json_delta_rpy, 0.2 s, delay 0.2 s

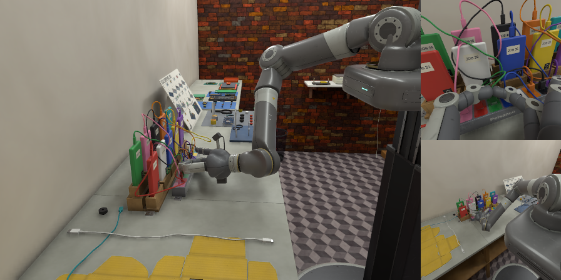R 673 -66 876, 93 -34 -17, -37 -91 -19, 0, tips 0 -8 158, 30 122 160, 0 11 162, -30 126 156. Base. Camera 583 951 1338, 0 -94 -34, -100 1 -1

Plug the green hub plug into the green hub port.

{"arm": {"position": {"x": -0.4, "y": -0.3, "z": -4.7}, "rotation": {"roll": 0.2, "pitch": 0.0, "yaw": 0.0}, "index": {"index_x": 0.0, "index_y": 2.7, "index_z": -2.4}}}
